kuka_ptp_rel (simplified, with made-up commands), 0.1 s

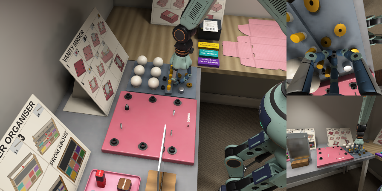R joints 21 38 112 7 23 -151, 407 -167 21, 0 0 -100, -56 83 0, 13, tips 0 -15 147, 12 7 146, -13 8 147. Torso joints 277. Base. Camera 407 822 841, 12 -72 -68, -99 -17 1

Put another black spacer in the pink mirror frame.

GRIP(0.0)
